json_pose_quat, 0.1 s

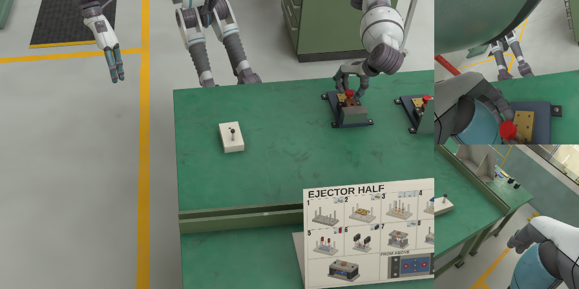R 540 -605 264, 0 0 -100, 100 0 0, 119, tips 21 -14 152, 30 130 154, 6 130 155. L 826 181 89, 0 0 -100, 95 31 0, 36, tips 22 -30 153, 34 -86 154, 9 -87 154. Base. Camera 1982 -800 1326, -65 25 -72, 39 92 -2
{"right": {"position": [0.540, -0.605, 0.264], "rotation": [0.000, 0.707, 0.707, 0.000], "gripper": 0.119, "thumb": [0.021, -0.014, 0.152], "index": [0.030, 0.130, 0.154], "middle": [0.006, 0.130, 0.155]}, "left": {"position": [0.826, 0.181, 0.089], "rotation": [0.001, 0.588, 0.809, -0.001], "gripper": 0.036, "thumb": [0.022, -0.030, 0.153], "index": [0.034, -0.086, 0.154], "middle": [0.009, -0.087, 0.154]}, "base": [0.000, 0.000, 0.000]}

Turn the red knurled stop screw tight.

{"left": {"position": [0.826, 0.181, 0.090], "rotation": [0.001, 0.581, 0.814, -0.001], "gripper": 0.039, "thumb": [0.022, -0.029, 0.154], "index": [0.034, -0.088, 0.154], "middle": [0.009, -0.089, 0.154]}}
